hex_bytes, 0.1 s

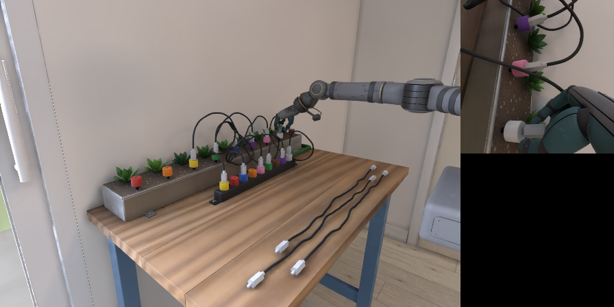R 207 241 1099, -7 85 52, -100 -7 -2, 11, tips 12 23 104, 13 57 105, 5 38 59. Base. Camera 354, 0 30 95, 100 1 0

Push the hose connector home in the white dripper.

7D58177CC800800800DEF800800800800800800800800800800800800
